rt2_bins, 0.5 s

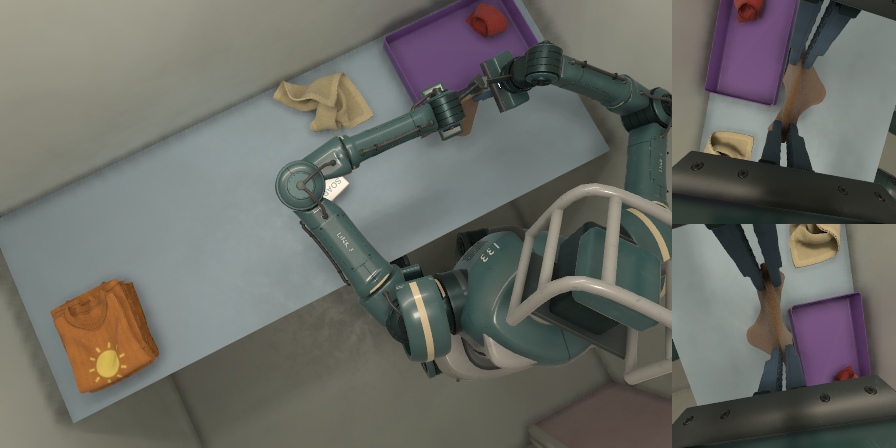R 470 -76 1005, 19 26 -95, 95 20 25, 6. L 451 20 1005, 29 -24 -93, -95 -20 -24, 9. Base. Camera 129 351 2061, 13 -4 -99, -25 -97 0

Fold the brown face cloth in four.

0 142 124 129 129 119 128 242 142 124 129 129 120 128 239 128 128 128
